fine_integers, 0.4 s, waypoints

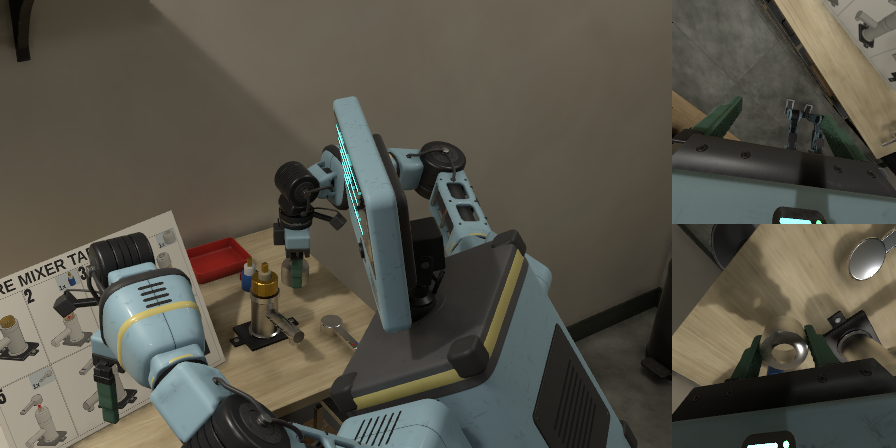R 480 -336 61, -1 0 -100, -43 90 0, 56. L 484 286 258, 0 0 -100, 0 -100 0, 110. Base. Camera -88 1168 1157, 26 -81 -52, -94 -33 4
48020,-33553,6067,6957,-30577,21,5600,48406,28612,25757,31412,4,3,11000,0,0,0

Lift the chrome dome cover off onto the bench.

47951,-33594,1648,6424,-30700,21,4630,48398,28623,25755,31416,4,2,11000,-57,20,-4
